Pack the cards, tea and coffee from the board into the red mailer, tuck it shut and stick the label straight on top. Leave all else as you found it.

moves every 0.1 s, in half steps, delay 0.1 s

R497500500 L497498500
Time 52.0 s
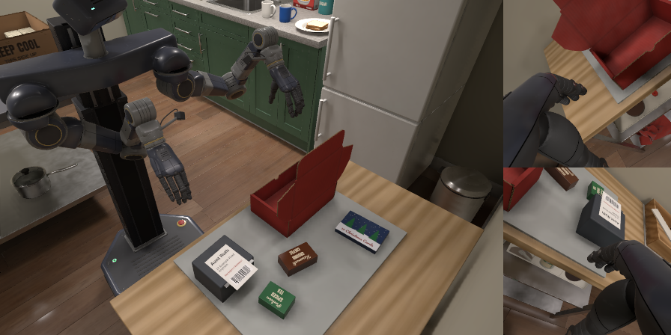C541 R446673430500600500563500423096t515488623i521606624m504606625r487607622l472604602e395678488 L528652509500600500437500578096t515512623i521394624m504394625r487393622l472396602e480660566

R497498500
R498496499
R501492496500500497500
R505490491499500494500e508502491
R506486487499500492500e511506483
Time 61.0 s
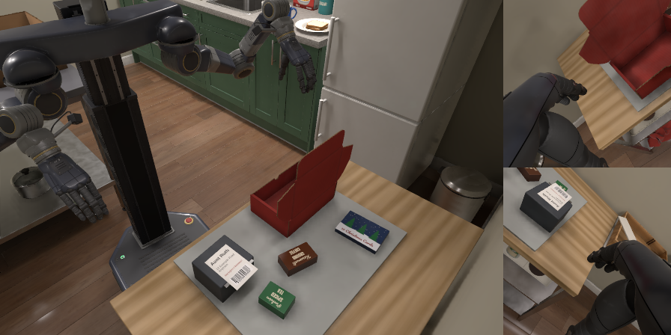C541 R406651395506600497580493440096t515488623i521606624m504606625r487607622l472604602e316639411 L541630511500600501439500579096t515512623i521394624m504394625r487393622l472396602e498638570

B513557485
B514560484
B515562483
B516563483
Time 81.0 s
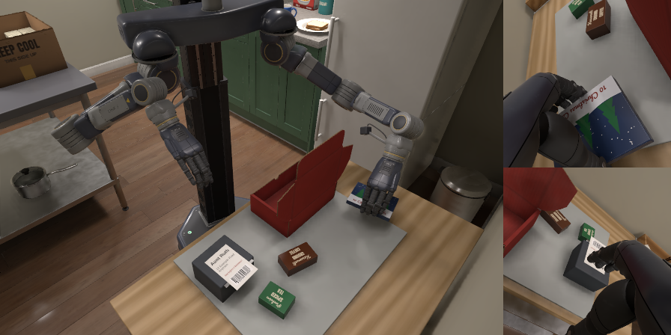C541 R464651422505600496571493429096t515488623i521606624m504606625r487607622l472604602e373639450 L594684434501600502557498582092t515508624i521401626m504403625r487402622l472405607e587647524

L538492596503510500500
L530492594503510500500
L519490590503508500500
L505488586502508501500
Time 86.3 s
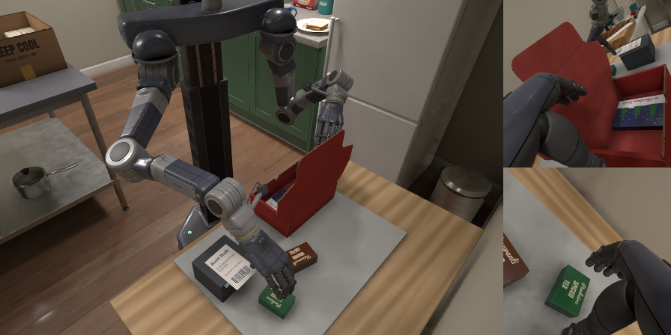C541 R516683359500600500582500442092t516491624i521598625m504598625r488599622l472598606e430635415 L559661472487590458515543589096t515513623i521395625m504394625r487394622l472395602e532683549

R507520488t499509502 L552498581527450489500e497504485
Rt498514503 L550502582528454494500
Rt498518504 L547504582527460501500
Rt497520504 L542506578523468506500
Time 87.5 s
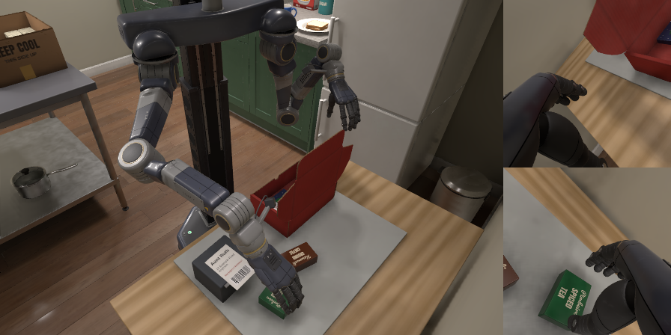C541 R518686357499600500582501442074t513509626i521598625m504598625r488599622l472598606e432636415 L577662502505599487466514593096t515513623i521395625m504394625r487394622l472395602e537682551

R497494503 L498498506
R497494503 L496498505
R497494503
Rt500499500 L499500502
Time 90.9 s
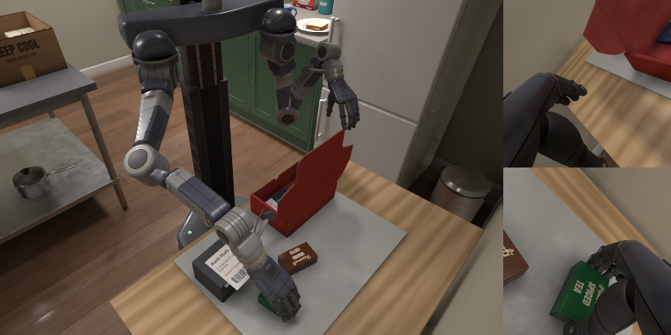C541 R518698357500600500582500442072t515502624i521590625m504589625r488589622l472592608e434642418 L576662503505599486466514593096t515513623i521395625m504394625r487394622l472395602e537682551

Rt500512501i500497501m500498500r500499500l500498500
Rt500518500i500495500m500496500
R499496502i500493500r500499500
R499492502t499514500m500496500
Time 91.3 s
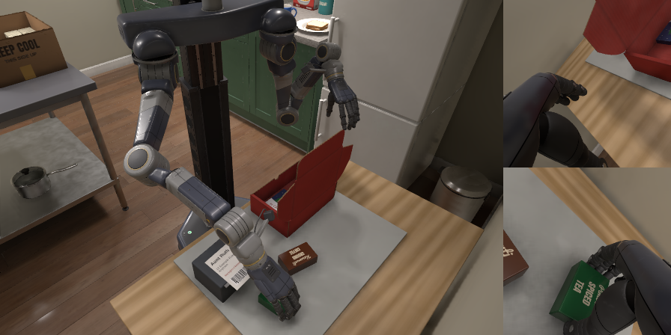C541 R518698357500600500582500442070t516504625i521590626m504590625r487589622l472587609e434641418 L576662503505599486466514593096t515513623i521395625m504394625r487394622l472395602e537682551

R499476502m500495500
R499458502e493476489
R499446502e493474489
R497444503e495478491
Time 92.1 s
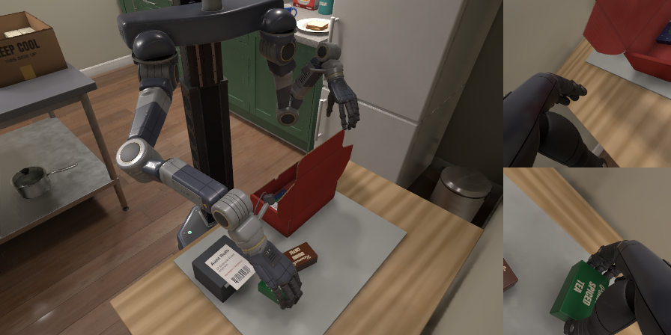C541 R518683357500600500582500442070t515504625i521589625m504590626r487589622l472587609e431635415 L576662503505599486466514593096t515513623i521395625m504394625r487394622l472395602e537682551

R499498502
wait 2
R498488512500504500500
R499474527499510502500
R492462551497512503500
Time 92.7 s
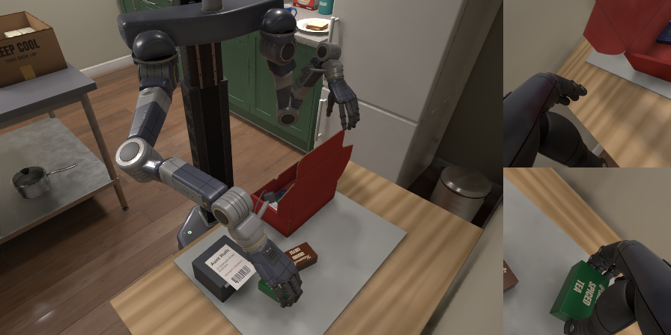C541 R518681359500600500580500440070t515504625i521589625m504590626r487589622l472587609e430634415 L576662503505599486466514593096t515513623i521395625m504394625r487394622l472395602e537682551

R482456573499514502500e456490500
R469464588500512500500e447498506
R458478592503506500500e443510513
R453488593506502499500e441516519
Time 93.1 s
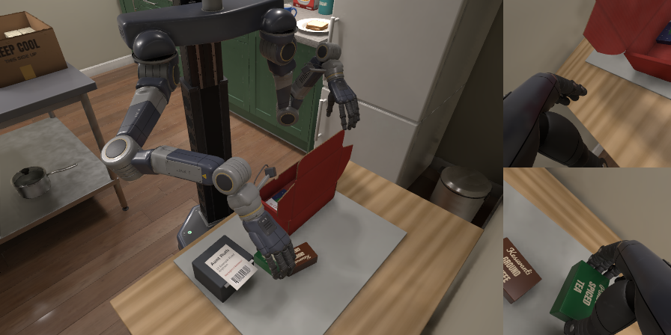C541 R513673375499600498574500433070t515504625i521589625m504590626r487589622l472587609e417634416 L576662503505599486466514593096t515513623i521395625m504394625r487394622l472395602e537682551

R452492595506502499500e447516521
R461494595e458516520
R474494592504502501500e472514516
R489494589e491512508
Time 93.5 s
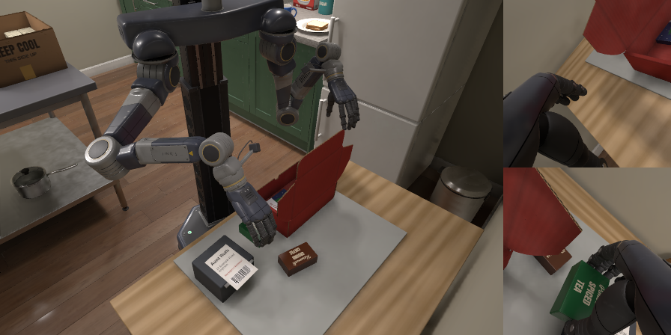C541 R504672396500600501573500432070t515504625i521589625m504590626r487589622l472587609e407638421 L576662503505599486466514593096t515513623i521395625m504394625r487394622l472395602e537682551

R505498586503502500500e509510502
R523502583e529508493
R538502580e550506486
R552504578e574506482
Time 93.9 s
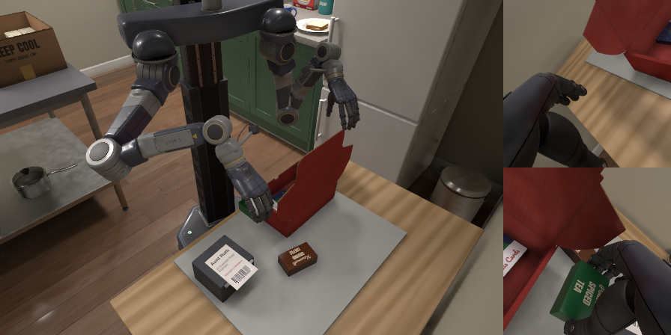C541 R507671414501600502572501431070t515504625i521589625m504590626r487589622l472587609e413640420 L576662503505599486466514593096t515513623i521395625m504394625r487394622l472395602e537682551

R565506576e591504483
R573506575499500502500e603502488
R577506573e609498496
R577508573498500499500e607498505
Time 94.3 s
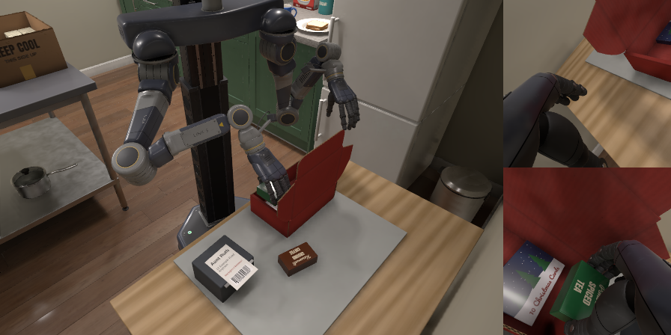C541 R522673431500600502572502431070t515504625i521589625m504590626r487589622l472587609e435640417 L576662503505599487466514593096t515513623i521395625m504394625r487394622l472395602e536682551

R576506572e605498513
R571508571498500499500e600500522
R568514568e593498529
R556526555498500499500
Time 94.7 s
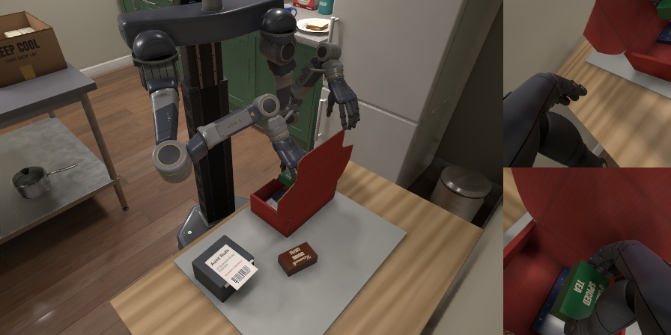C541 R539675447500600501572501430070t515504625i521589625m504590626r487589622l472587609e458640422 L576662503505599486466514593096t515513623i521395625m504394625r487394622l472395602e537682551

R538542539
R521558522
R507568508e497526513
R499564502e491522508
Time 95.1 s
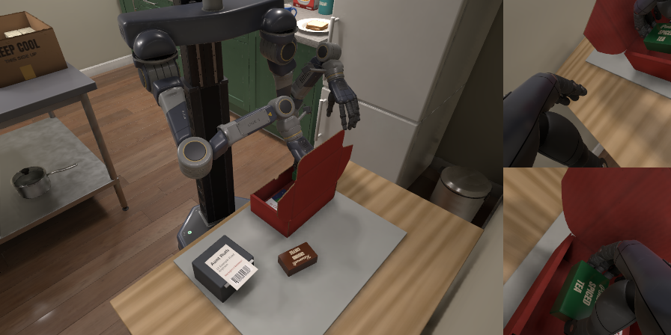C541 R547686454500600500572500430070t515504625i521589625m504590626r487589622l472587609e463645427 L577662503505599486466514593096t515513623i521395625m504394625r487394622l472395602e537682551

R496550499
R497532500
R497516500
R497508500
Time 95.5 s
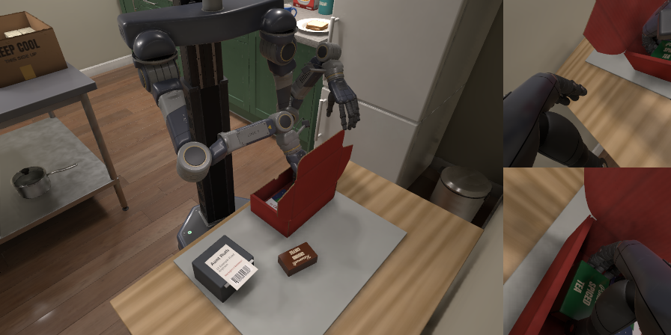C541 R547696454500600500572500430070t515504625i521589625m504590626r487589622l472587609e461648428 L576662503505599486466514593096t515513623i521395625m504394625r487394622l472395602e537682552

hold
hold
Rm500496499r501498500 L497494500502502501500t500498501m500501500r500501500l500501501
Rt499506500i500497500m500498500r500499500 L500470497504506514500
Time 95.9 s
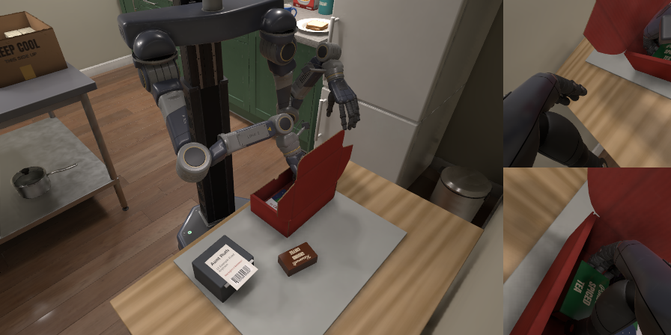C541 R547697454500600500572500430070t515504625i521589625m504590626r487589622l472587609e461648428 L576662503504599487466514593096t515513623i521395625m504394625r487394622l472395602e538682552

R499496502t500499500i500501500m500501500r500501500 L503442497506510521500t500499500
R499486502t500498500i500502500m500502500r500502500l500502500 L494422513506510505500e621424567
R499472502t500498500i500503500m500503500r500503500l500503500 L482420532504508485500e586422572
R496452502t500497500i500504500m500504500r500504500l500504499 L470440543497496485500e529454560
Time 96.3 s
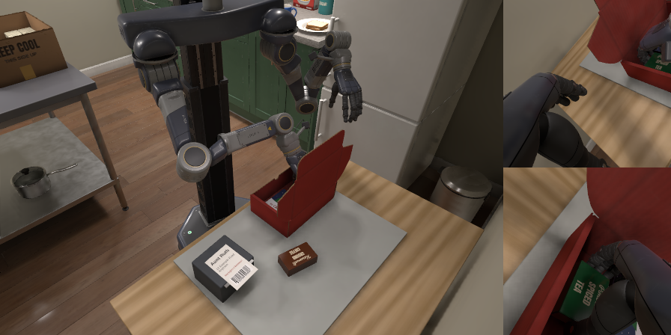C541 R547695454500600500572500430074t515502625i521591625m504591625r488591622l472589609e462647428 L576648505498600491472508596096t515511623i521395625m504395625r487395622l472397603e563667567

R493434502t500494500i500506500m500506500r500507500l500509497 L466464545491486492500e483488543
R490428497498498499500t500495500 L479484529491488498500e475502524
R482432490498494499500
R461442478501488496500l500502499 L498500499500500500500
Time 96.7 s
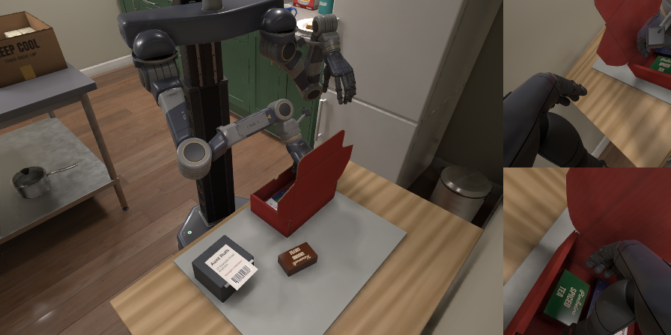C541 R545681454501600500573499431086t515496625i521598625m504597625r488598622l472597606e462642424 L571642512505599487466514593096t515511623i521395625m504395625r487395622l472397603e560665573

R440452469502480494500e417490463
R425462462498476493500e400488465
R428472462491476495500e401490473
R456484477493486497500e439496489
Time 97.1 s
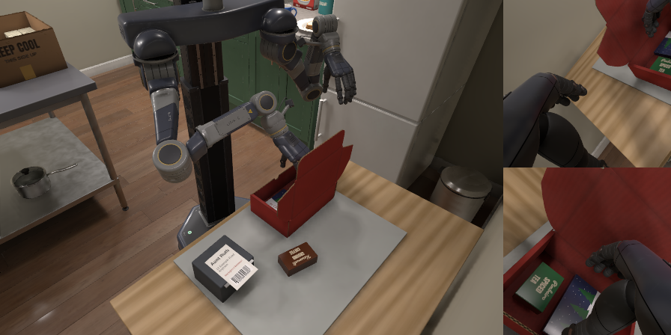C541 R532671446506600499582495443086t515496625i521598625m504598625r488598622l472598605e442639417 L571642512505599487466514593096t515511623i521395625m504395625r487395622l472397603e560665573

R487496494
R499500502
hold
hold
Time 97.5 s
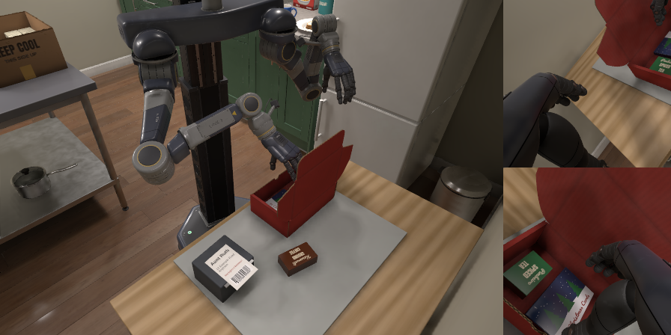C541 R529670444507600497584493447086t515496625i521598625m504598625r488598622l472599605e439639417 L572642512505599487466514593096t515511623i521395625m504395625r487395622l472397603e560665572

hold
R497500500 L496498499
R497500500 L497498497
hold
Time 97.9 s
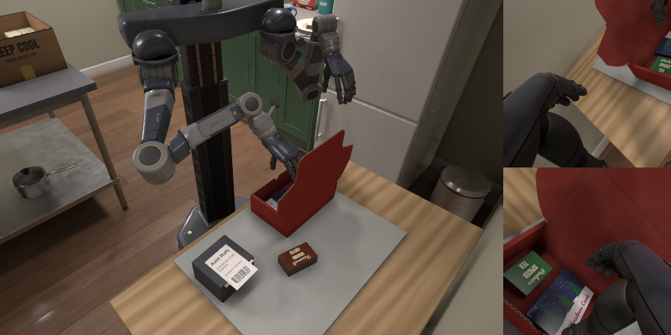C541 R529670444507600497584493447086t515496625i521598625m504598625r488598622l472599605e439639417 L571642512505599487466514593096t515511623i521395625m504395625r487395622l472397603e560665572

R497500500
hold
hold
B499500502
B496498511
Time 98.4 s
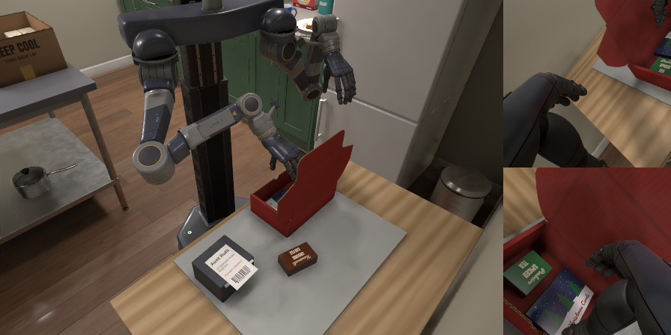C541 R529670444507600497584493447086t515496625i521598625m504598625r488598622l472599605e439640417 L571642512505599487466514593096t515511623i521395625m504395625r487395622l472397603e560665573

B492495525
B488493539
B484491550
B480488560
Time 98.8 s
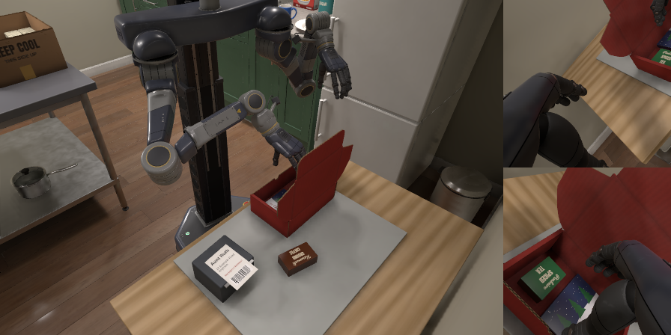C541 R533670454507600498590493457086t515496625i521598625m504598625r488598622l472599605e447640417 L568642526506599488456514589096t515511623i521395625m504395625r487395622l472397603e549665586

B478487567
B478486570
B478486570
B479487568
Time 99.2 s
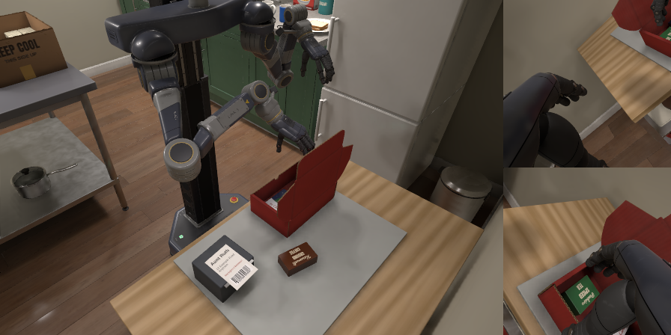C541 R537670475507600499597493477086t515496625i521598625m504598625r488598622l472599605e460639420 L555642553509599489438514577096t515511623i521395625m504395625r487395622l472397603e525665607

B481488563
B483489554
B486492543
B490495530
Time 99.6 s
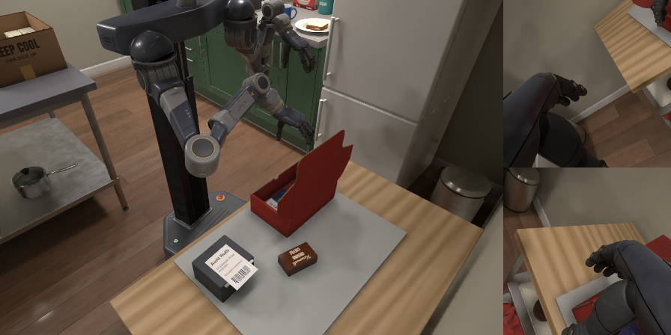C541 R537670492507600500600493494086t515496625i521598625m504598625r488598622l472599605e471639425 L542642571510599491426514566096t515511623i521395625m504395625r487395622l472397603e503665619

B495497516
hold
hold
hold
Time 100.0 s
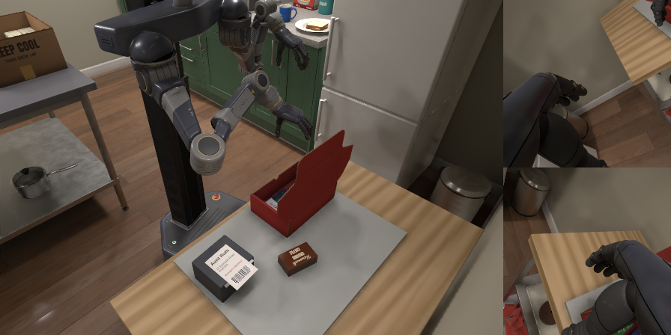C541 R537670494507600501600493496086t515496625i521598625m504598625r488598622l472599605e473639426 L540642574511599491424514563096t515511623i521395625m504395625r487395622l472397603e499665621

hold
hold
hold
hold
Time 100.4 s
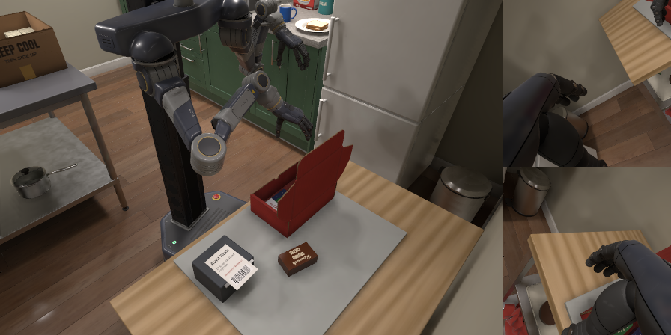C541 R537670494507600501600493496086t515496625i521598625m504598625r488598622l472599605e473639426 L539642574511599491424514563096t515511623i521395625m504395625r487395622l472397603e499665621

hold
R489500488500498500500t500492499i500508499m500509500r500509500l500506497
R479500472
R464500450500494497500
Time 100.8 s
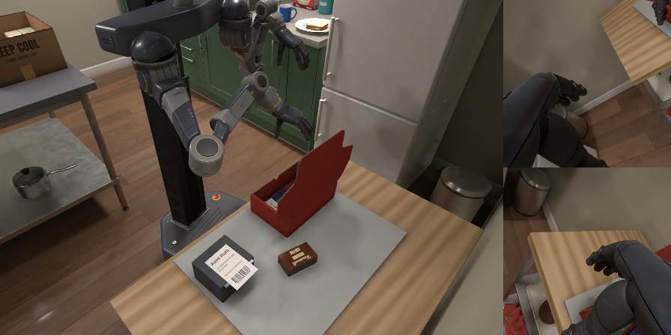C541 R535670492507600501600493497096t515490624i521605624m504604626r487606622l472603603e469640424 L540642574511599491424514563096t515511623i521395625m504395625r487395622l472397603e499665621

R449502430500490497500e397502450
R439504420500490497500e373496451
R437504416500490497500e358492462
R438502414500488497500e351484477
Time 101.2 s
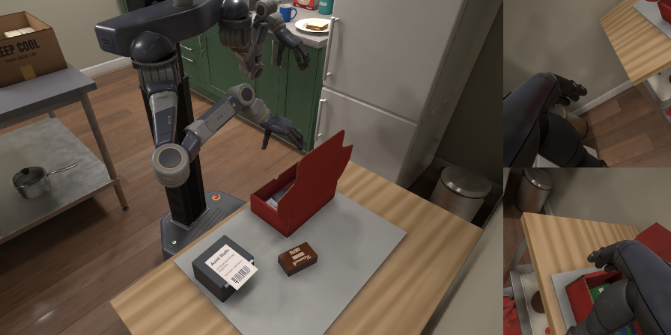C541 R523671475510600501599490505096t515488623i521606624m504606625r487607622l472604602e442640414 L539642574511599491424514563096t515511623i521395625m504395625r487395622l472397603e499665621

R440502415500488497500e348476490
R441504414500490500500e357466502
R443504412500492500500e369458515
R447500410500492500500e387454522
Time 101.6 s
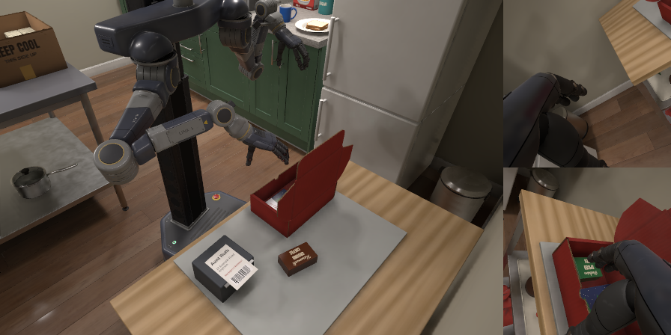C541 R510672455511599502598489513096t515488623i521606624m504606625r488607622l472604602e410633414 L539642574511599491424514563096t515511623i521395625m504395625r487395622l472397603e499665621

R454500408500490500500
R459498408499490502500
R465496407497492503500
R469496405499494504500
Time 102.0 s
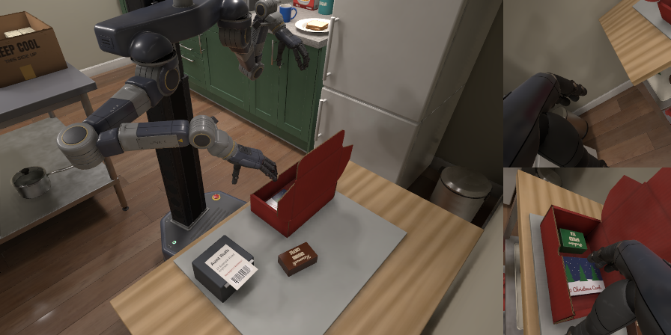C541 R501672434510599502598490520096t515488623i521606624m504606625r488607622l472604602e394626419 L539642574511599491424514563096t515511623i521395625m504395625r487395622l472397603e499665621

R473494403499494504500
R480492404498494506500e504492495
R484490402498494506500e516486487
R488490400498494506500e525488482
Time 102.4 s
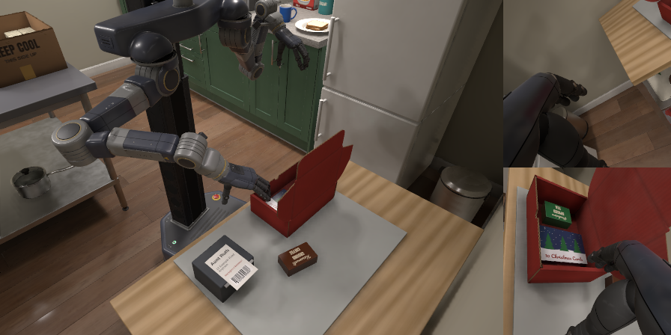C541 R496670412506600502597494524096t515488623i521606624m504606625r488607622l472604602e394625419 L539642574511599491424514563096t515511623i521395625m504395625r487395622l472397603e499665621

R493492401497496507500e533488478
R501496410497496507500e540488476
R511500424498494506500e550490474
R524508439498492506500e557494474
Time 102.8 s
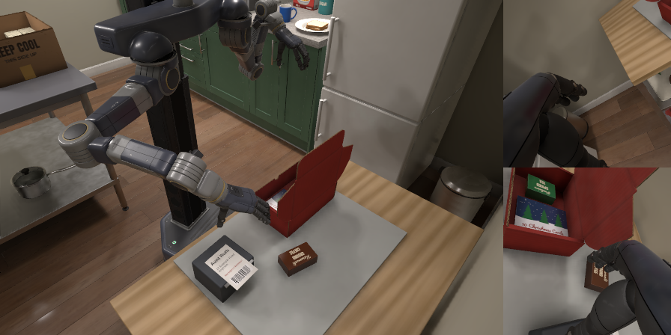C541 R497670392501600501596499528096t515488623i521606624m504606625r488607622l472604602e403622414 L539642574511599491424514564096t515511623i521395625m504395625r487395622l472397603e499665621

R538514453497492503500e563500476
R552522468499490502500e572504478
R564530482499488502500
R577536498497486500500
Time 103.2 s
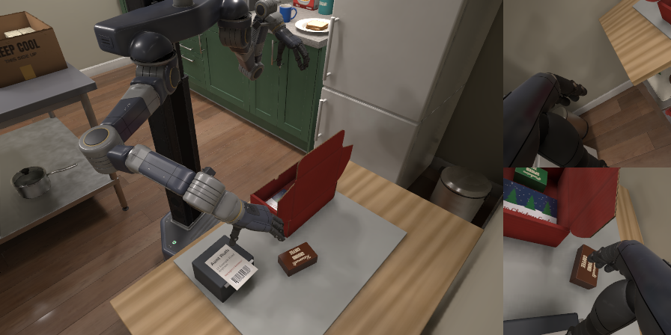C541 R508675384499600501593501536096t515488623i521606624m504606625r487607622l472604602e419623409 L539642574511599491424514563096t515511623i521395625m504395625r487395622l472397603e499665621

R585540510498486499500
R587540514500486497500
R580536513500486497500e591510505
R556528510498490499500
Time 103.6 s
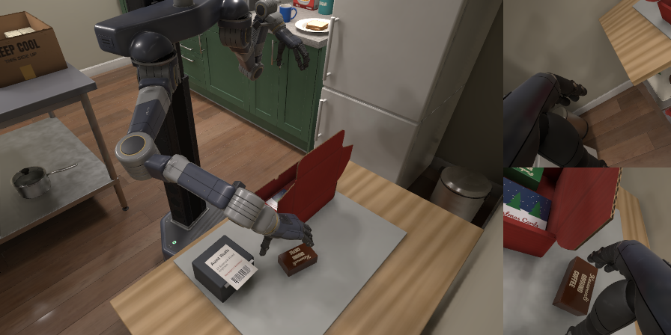C541 R527684386500600501589500546096t515488623i521606624m504606625r487607622l472604602e440627409 L539642574511599491424514563096t515511623i521395625m504395625r487395622l472397603e499665621

R535516505498494499500
R515506504
hold
R497498500
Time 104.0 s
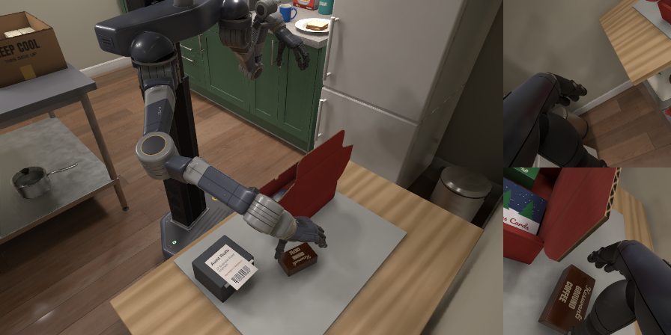C541 R532686387500600500587500549096t515488623i521606624m504606625r487607622l472604602e445628410 L539642574511599491424514563096t515511623i521395625m504395625r487395622l472397603e499665621

hold
hold
R499504502
R499512502
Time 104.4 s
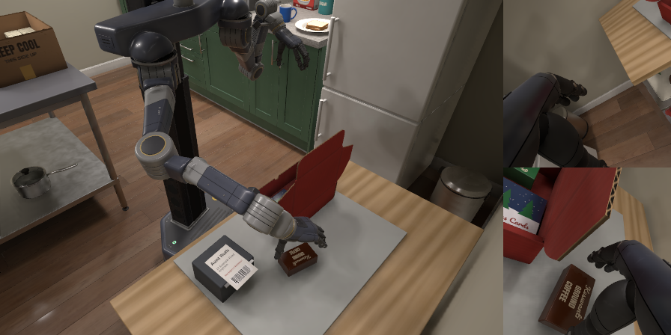C541 R532687387500600500587500549096t515488623i521606624m504606625r487607622l472604602e445628410 L539642574511599491424514563096t515511623i521395625m504395625r487395622l472397603e499665621

R499524502
R502536501
R502540501
R502538501
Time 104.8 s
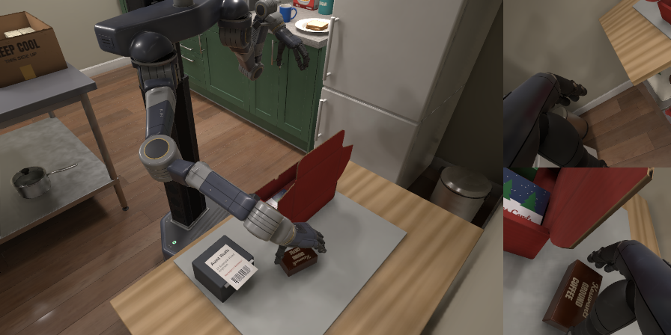C541 R532694387500600501587500549096t515488623i521606624m504606625r487607622l472604602e447632411 L539642574511599491424514563096t515511623i521395625m504395625r487395622l472397603e499665621

R499528502
R499516502
hold
R497502500
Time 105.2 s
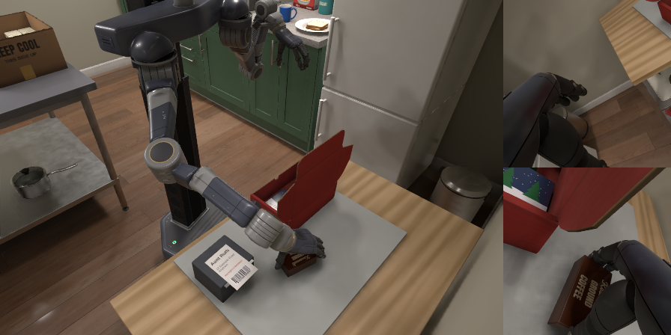C541 R533698387500600501587499549096t515488623i521607624m504606625r487607622l472604602e449634413 L539642574511599491424514563096t515511623i521395625m504395625r487395622l472397603e499665621

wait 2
Rt500508502m500496500r500496500l500497502
Rt500509502m500495500r500495500
Rt500503501r500495500l500497502
Rm500495500r500495500l500496502
